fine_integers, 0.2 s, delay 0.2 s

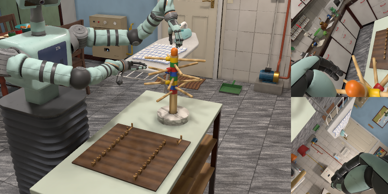R 382 348 1072, 83 53 -18, -53 85 1, 0, tips 12 37 104, 18 45 105, 3 41 105. L 561 325 1224, 1 0 -100, -82 58 -1, 46, tips 13 -9 104, 18 -68 106, 4 -68 105. Base. Camera 1142 -1078 1657, -42 80 -42, 89 46 -2
38224,34814,107189,-4863,16987,4143,0,1245,3723,10404,1806,4488,10527,329,4130,10533,56124,32521,122448,-14386,27831,-139,4634,1289,-945,10422,1761,-6848,10559,354,-6829,10497,0,0,0

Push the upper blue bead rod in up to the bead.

39518,34469,107294,-4862,16988,4138,1,1340,4105,10289,1790,4257,10435,339,4041,10434,56128,32536,122443,-14387,27828,-129,4645,1295,-897,10416,1840,-6848,10562,360,-6828,10563,0,1,0
